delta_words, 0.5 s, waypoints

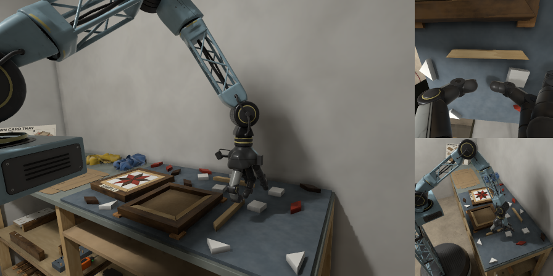R 103 335 723, -4 100 -8, 57 9 82, 23, tips 0 -25 158, 30 125 157, 0 22 160, -30 124 157. Base. Camera 420, -1 17 98, 100 4 0

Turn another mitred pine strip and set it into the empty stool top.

R left 28 down 2 away 17 tipaway 3 cw 56 tipright 5 open 1t500499500i500500500m500500500r500500500 B500500500
